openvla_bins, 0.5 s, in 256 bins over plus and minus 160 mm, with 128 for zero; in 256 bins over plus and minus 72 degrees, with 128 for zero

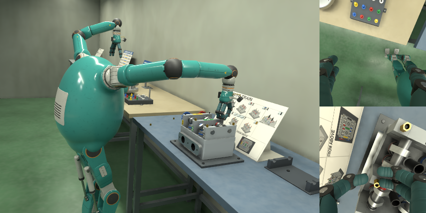R 324 63 1366, -7 97 24, -65 14 -75, 15, tips 0 -16 129, 12 15 131, -12 18 131. L -334 -395 2073, -7 97 24, 59 24 -77, 126, tips 0 75 145, 12 -74 147, -12 -74 147. Base. Camera 1400, 7 -97 -24

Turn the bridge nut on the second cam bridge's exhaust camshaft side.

108 125 135 128 128 128 25 128 128 128 128 128 128 128 127 127 128 128 128 128 128 128 255 128 128 128 128 128 128 128 128 128 128 128 128
